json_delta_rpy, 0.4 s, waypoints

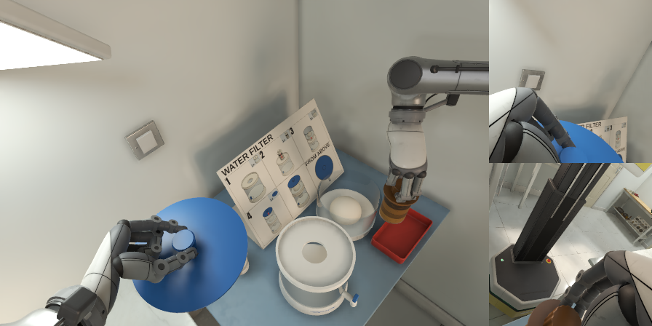R 568 -399 314, 0 0 -100, -71 70 0, 30, tips 15 26 134, 26 73 135, 8 72 135, -11 47 60. L 638 58 492, -7 -81 -59, -100 8 0, 14, tips 15 -29 133, 16 -72 135, 7 -49 68, -11 -46 60. Base. Camera 379 54 889, 61 -28 -74, -55 -83 -14

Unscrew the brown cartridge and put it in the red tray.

{"right": {"position": {"x": -14.3, "y": -63.3, "z": -94.6}, "rotation": {"roll": -0.4, "pitch": -0.1, "yaw": -16.2}, "grip": 0.15, "thumb": {"thumb_x": 1.1, "thumb_y": 35.6, "thumb_z": -13.9}, "index": {"index_x": -3.5, "index_y": -22.3, "index_z": -7.7}, "middle": {"middle_x": -1.1, "middle_y": -16.1, "middle_z": -6.4}, "ring": {"ring_x": 0.0, "ring_y": 0.1, "ring_z": 0.0}}, "left": {"position": {"x": -0.1, "y": -0.2, "z": 0.4}, "grip": 0.01, "thumb": {"thumb_x": 2.0, "thumb_y": -36.0, "thumb_z": -15.0}, "index": {"index_x": 5.5, "index_y": 34.0, "index_z": -15.0}, "middle": {"middle_x": 0.0, "middle_y": 0.5, "middle_z": 0.4}, "ring": {"ring_x": 0.0, "ring_y": 0.3, "ring_z": 0.4}}}
